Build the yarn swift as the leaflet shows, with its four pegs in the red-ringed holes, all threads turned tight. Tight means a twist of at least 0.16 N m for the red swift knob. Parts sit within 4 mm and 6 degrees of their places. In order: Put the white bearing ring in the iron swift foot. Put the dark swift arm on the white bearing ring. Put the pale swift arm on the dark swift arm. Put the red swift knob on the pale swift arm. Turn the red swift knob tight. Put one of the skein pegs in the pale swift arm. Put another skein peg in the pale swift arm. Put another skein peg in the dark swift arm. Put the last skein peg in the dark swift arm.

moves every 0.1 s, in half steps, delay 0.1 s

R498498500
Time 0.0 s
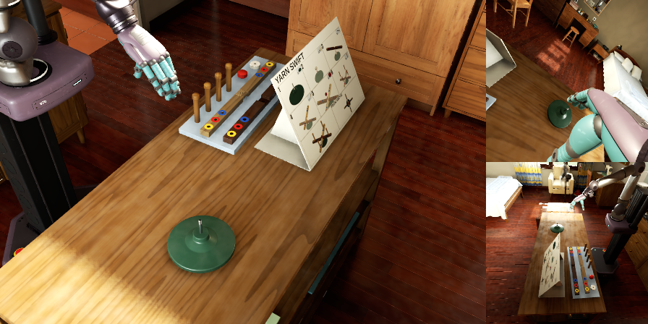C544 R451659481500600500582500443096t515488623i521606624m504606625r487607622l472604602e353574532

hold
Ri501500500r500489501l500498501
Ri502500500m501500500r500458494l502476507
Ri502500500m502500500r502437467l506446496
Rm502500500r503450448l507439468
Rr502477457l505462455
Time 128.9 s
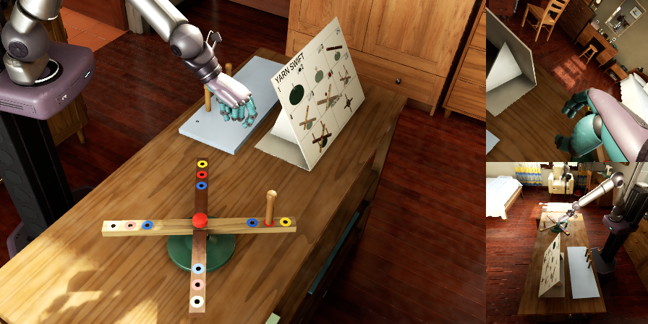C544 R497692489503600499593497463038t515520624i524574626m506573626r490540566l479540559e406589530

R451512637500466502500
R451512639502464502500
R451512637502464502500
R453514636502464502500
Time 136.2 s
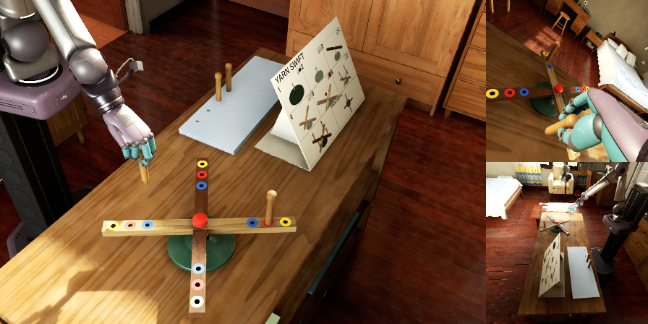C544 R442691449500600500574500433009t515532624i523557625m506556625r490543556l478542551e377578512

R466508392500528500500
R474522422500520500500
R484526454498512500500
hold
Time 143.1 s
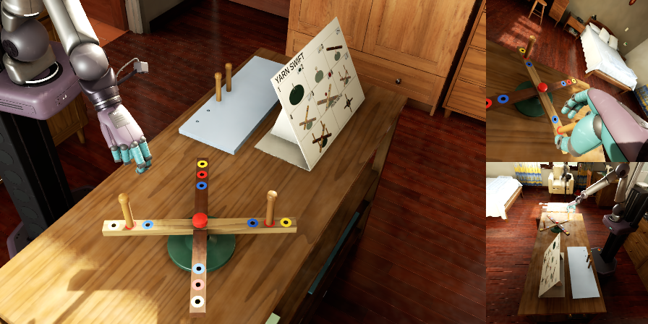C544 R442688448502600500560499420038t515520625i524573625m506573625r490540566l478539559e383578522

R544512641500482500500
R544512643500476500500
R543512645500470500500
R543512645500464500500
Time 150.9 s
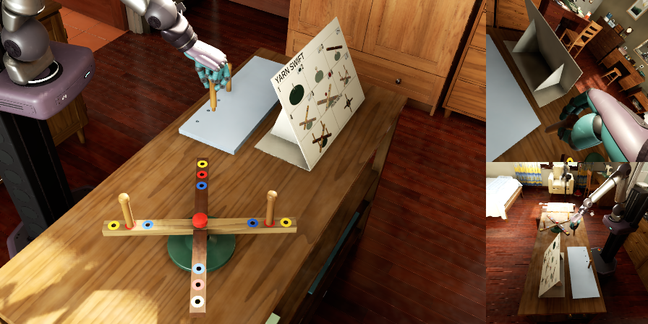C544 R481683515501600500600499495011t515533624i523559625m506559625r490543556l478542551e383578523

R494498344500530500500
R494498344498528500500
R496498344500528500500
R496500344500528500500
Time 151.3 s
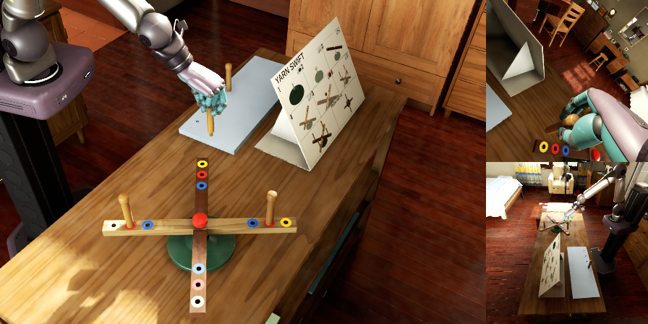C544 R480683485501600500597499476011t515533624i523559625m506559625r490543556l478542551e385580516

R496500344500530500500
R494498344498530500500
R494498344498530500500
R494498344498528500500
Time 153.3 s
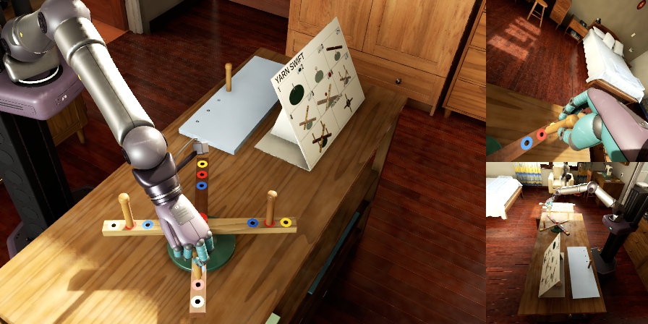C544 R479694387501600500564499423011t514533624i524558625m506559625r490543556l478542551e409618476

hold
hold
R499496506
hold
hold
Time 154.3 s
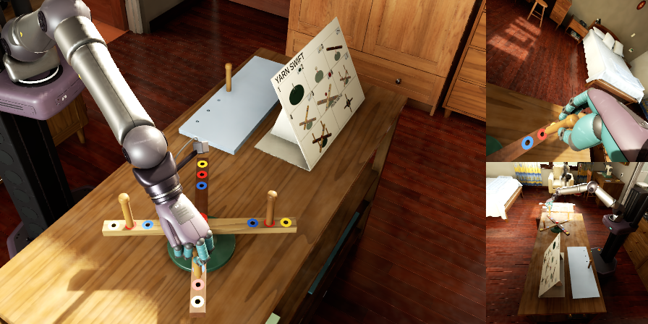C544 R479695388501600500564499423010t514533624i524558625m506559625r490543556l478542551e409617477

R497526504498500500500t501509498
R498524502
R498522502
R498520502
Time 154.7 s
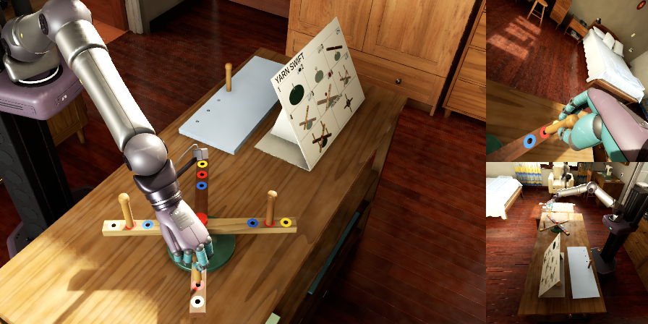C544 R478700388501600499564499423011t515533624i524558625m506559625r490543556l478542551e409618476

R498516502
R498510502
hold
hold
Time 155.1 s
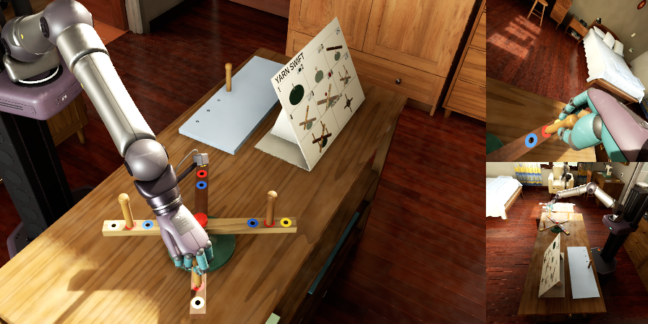C544 R478703388501600499564499423010t515533624i524558625m506559625r490543556l478542551e410620475

hold
R501504496506500501500t502511497i499495499m499494497
R502512492511500504500t502514495i498494498m499492496
R502520490511500504500
R501524496508500502500t501515496i498493498
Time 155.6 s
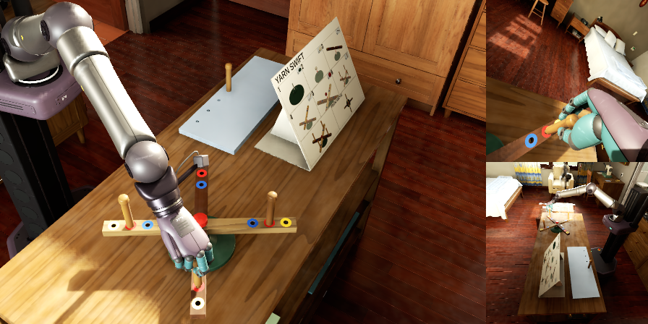C544 R479703387500600502564501423010t515534624i524558625m506559625r490543556l478542551e410622474

R498524500t501514496m500492497
R496526501t501515495i499492497
R498520502t501517494i499491497m500491496
R498510502t502520493i498490496m500490495
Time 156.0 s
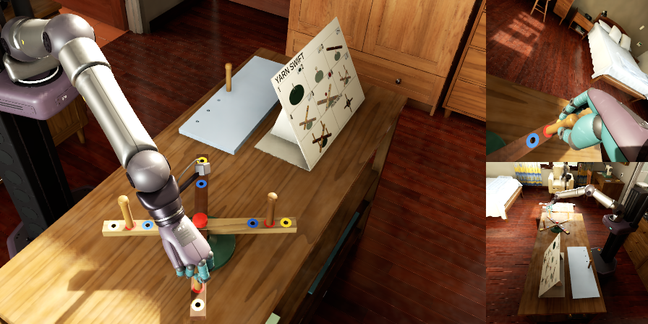C544 R479707387499600505564504423010t515534624i523558626m506559625r490543556l478542551e410626472

R497496506498500502500
R496488509494500501500
R498484512492498500500
R498482510492498498500t501518494i499492497m499491496
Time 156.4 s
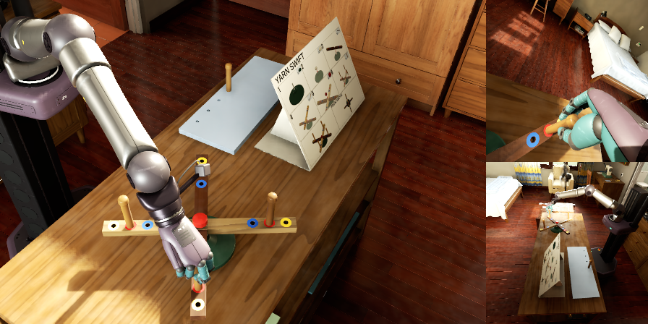C544 R479707387499600504564504423009t515534624i523558625m506559625r490543556l478542551e411626472

R498486508494500499500t501514495i499493498m500492497
hold
hold
hold
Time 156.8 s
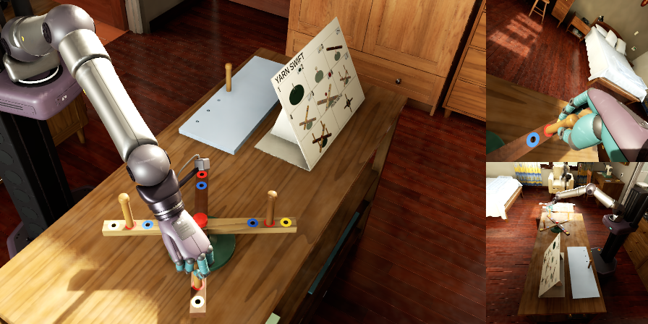C544 R479705388500600500564500423010t515534624i524558625m507559625r490543556l478542551e411622474

Rt500511497i499495498m499494498
Rt500504499i500498499m500498499
Rt500499500i500501500m500501500
Rt500497500i500503500m500503500
Rt500495500i500505500m500505500
Rt500486500i501516500m500515500r500498504l501498504
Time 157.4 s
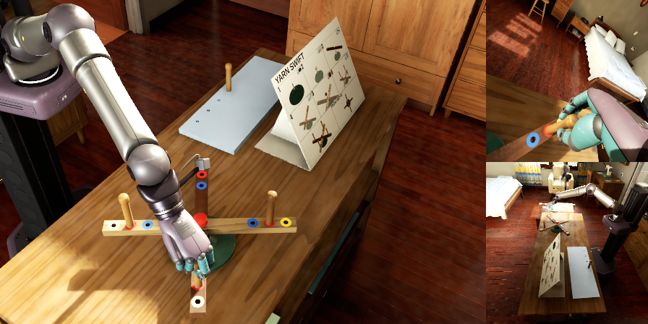C544 R479705388500600500564500423015t515531624i524560625m506561625r490543556l478542551e411622475

Rt500490500i500513500m500512500r500499504l500499503
Ri499508500r500498507l501498506
Rl500499503
Rr500500504l500500503
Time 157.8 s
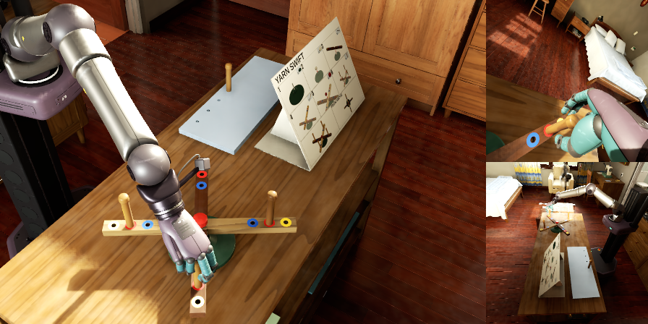C544 R479705388500600500564500423038t515520624i524573625m507573625r490541562l478540556e411622475

Rr500500502l500500502
Rr500500502
R500494502
R500474502r500500501l501500501
R500446502r500500501
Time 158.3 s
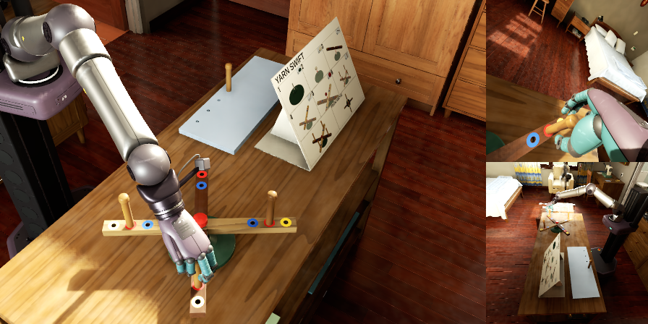C544 R479705388499600500564500423038t515520624i524573625m507574625r490540565l478539558e411622475

R498416510500498500500
R499402524500496500500
R502418564500488500500
R504446603500482500500
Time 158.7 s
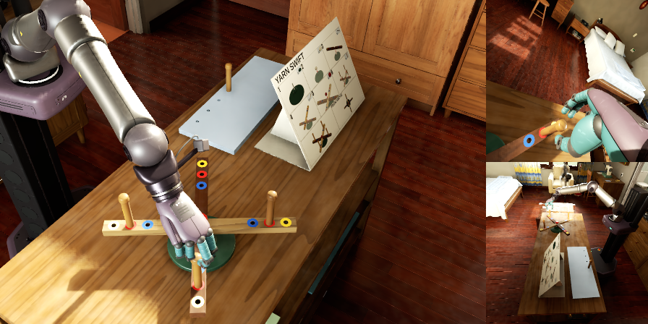C544 R479692390500600500565500424038t515520624i524573625m506574625r490540566l479539559e409617477

R507476634500476500500
R506490646500474500500
R505500652500472500500
R507504654500472500500
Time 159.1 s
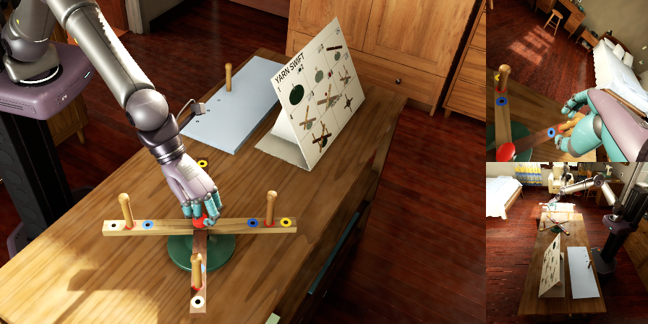C544 R480687408500600500574500432038t515520624i524573625m506574625r490540566l479539559e404602487

R506508656502472500500
R508510656502470500500
R506510656502470500500
R506510656500472500500
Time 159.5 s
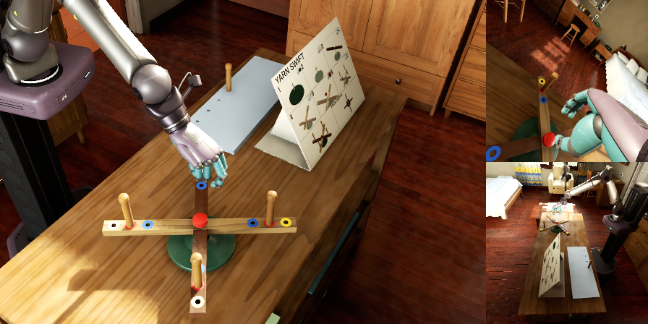C544 R482689438500600500585500448038t515520624i524573625m506574625r490540566l479539559e399592497

R507508654500472500500
R506508656500472500500
R507508654502470500500
R507510654502472500500
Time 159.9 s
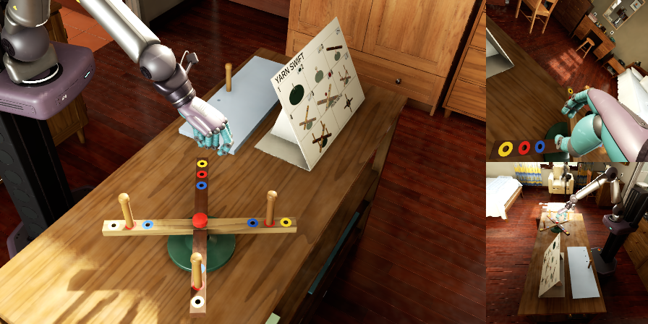C544 R483690465500600499593500463038t515520624i524573625m506574625r490540566l479539559e394587506

R507510654502472500500
R506510656500472500500
R506510656500470500500
R507508654500472500500
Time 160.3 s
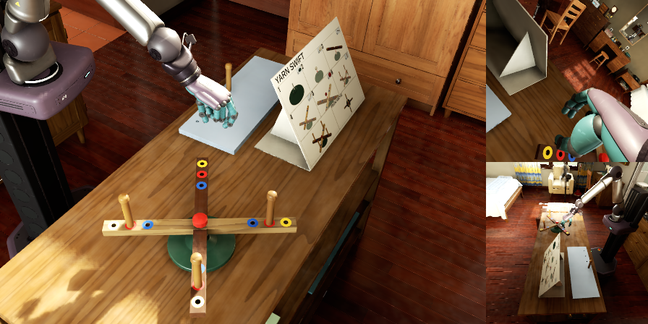C544 R484692492500600500598500479038t515520624i524573625m506574625r490540566l479539559e393584513

R507510654502472500500
R507508654502472500500
R507510654500470500500
R505508654500472500500
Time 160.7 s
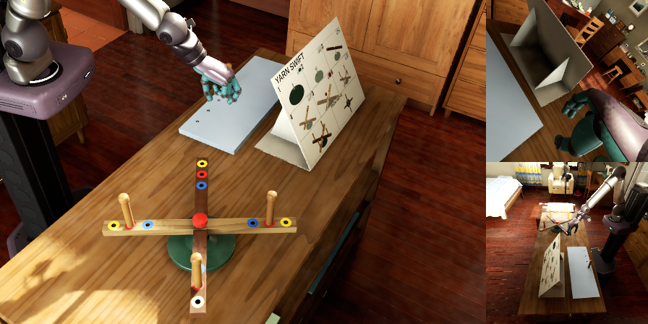C544 R486694518500600500600500496038t515520624i524573625m506574625r490540566l479539559e394582522

R505510654500472500500
R505508654502472500500
R507510654502472498500
R507510650502472498500
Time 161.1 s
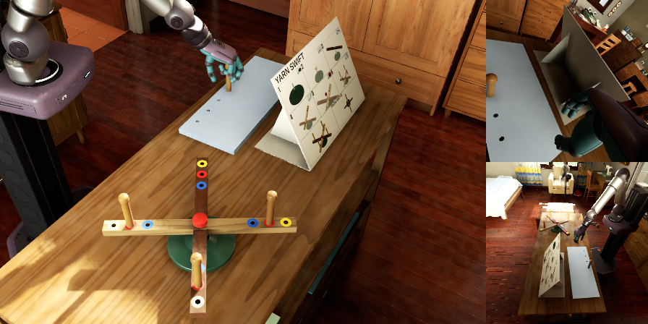C544 R487696542500600499599500511038t515520624i524573625m506574625r490540566l479539559e396583531

R506512648500472498500
R505516644500474500500
R504520637500474500500
R504526625500476500500
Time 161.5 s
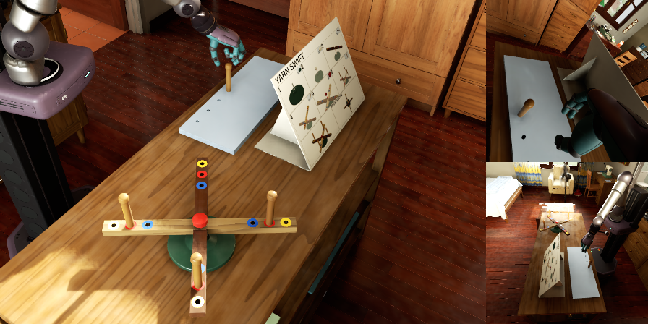C544 R489699571500600500596500529038t515520624i524573625m506574625r490540566l479539559e400586541

R504532596500482500500
R501534567502488498500
R499524535502494498500
hold
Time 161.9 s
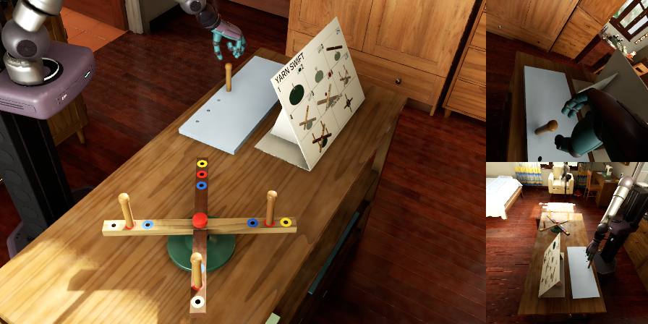C544 R490704587500600499592500539038t515520624i524573625m506574625r490540566l479539559e406591549

hold
hold
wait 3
R497498495
hold
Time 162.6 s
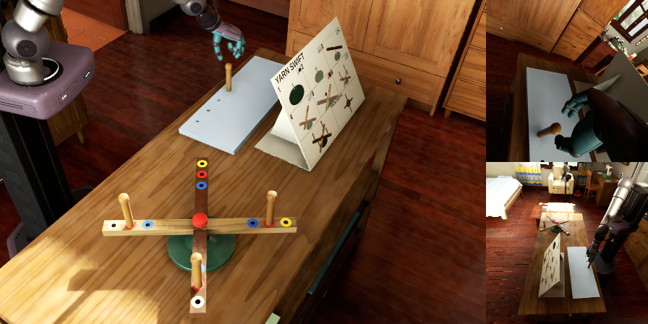C544 R490705588500600500592500539038t515520624i524573625m506574625r490540566l479539559e407592550

hold
R498498498
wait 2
R498520500
R498540500
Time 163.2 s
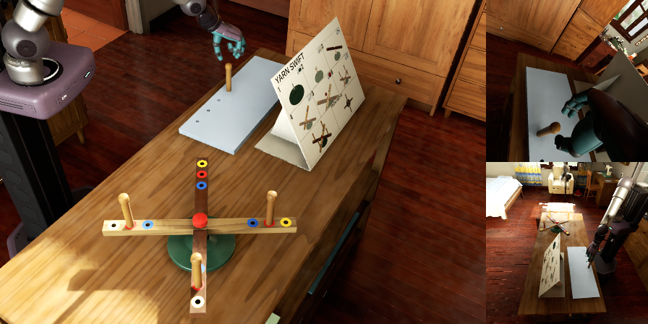C544 R490705587500600500592500539038t515520624i524573625m506574625r490540566l479539559e407591549

R498560500
R498564498
R498562498
R496556499500500500500
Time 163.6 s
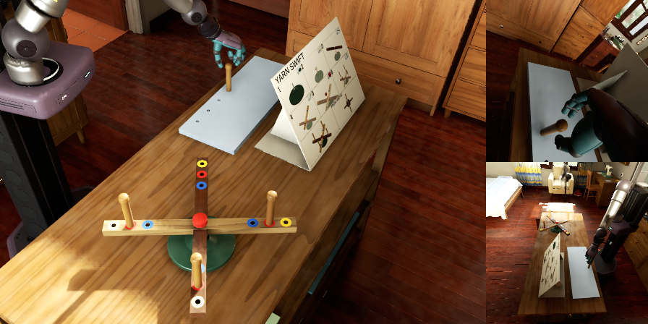C544 R490714587500600500592500539038t515520624i524573625m506574625r490540566l479539559e412596551

R498536500
hold
hold
hold
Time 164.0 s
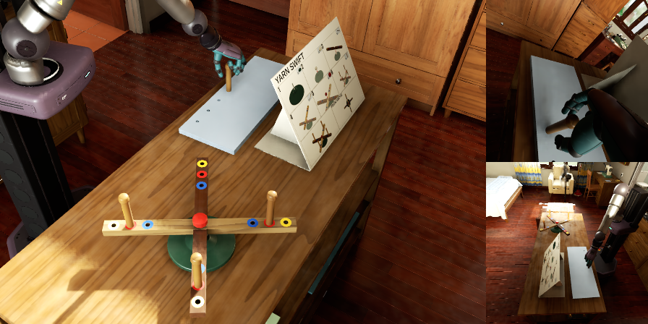C544 R490721587500600500592500539038t515520624i524573625m506574625r490540566l479539559e416600552

Rt500505500i500495500m500495500
hold
Rt500505500i500495500m500495500
Rt500504500i500495500m500495500
Rt500504500i500495500m500495500
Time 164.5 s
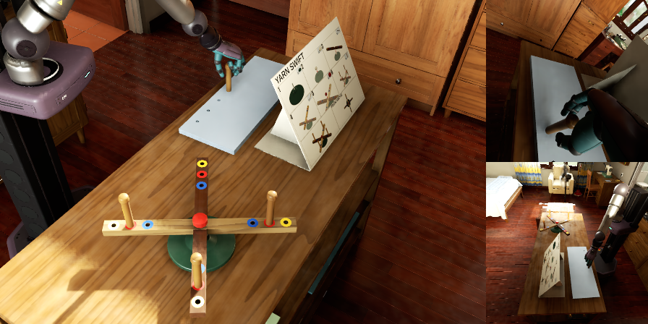C544 R490721587500600500592500539029t515525624i524568625m506569625r490540566l479539559e416600552

Rt500504500i500495500m500495500
Rt500504500i500494500m500495500
Rt500504500i500494500m500495500
Rt500504500i500494500m500495500
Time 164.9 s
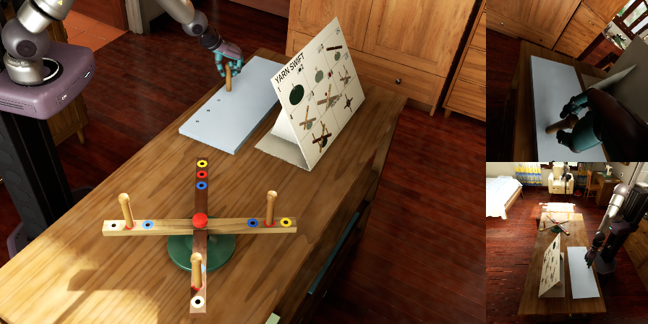C544 R490721587500600500592500539018t515529624i524562626m506563625r490540566l479539559e416600552

Rt500505500i500494500m500495500
Rt500500499i500499500m500495500
Rt500505498i499497498m500499499
R496500499t501511497i499495498m500498498r500500498l500500499
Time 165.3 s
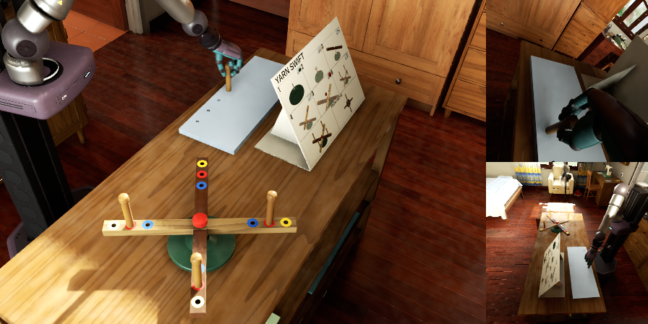C544 R490721587500600500592500539012t515530625i524558626m507558626r490540566l479539559e416600552

Rt501513497m499498498r500500497l500500497
R496494499i499494498m499496498l501500497
R498474498r500500497
R497452493i498493497m500495498r500500497l501501498
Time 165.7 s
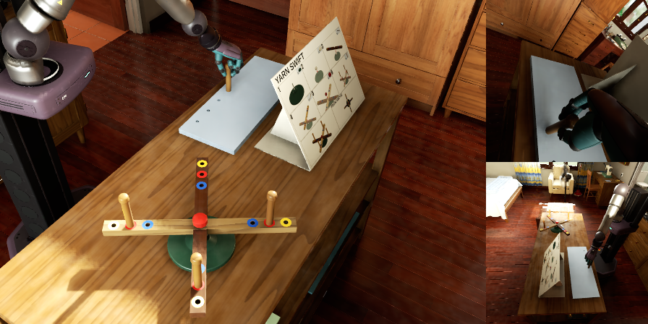C544 R490721588500600500592500539010t515533624i524558626m506558625r490540563l479539557e416600552

R496432471500506500500t502510497l500500498
R489426441500512500500r500500497l500500498
R488432406500520500500t502511497l500500498
R484446383500526500500i499493498r500501497l500501498
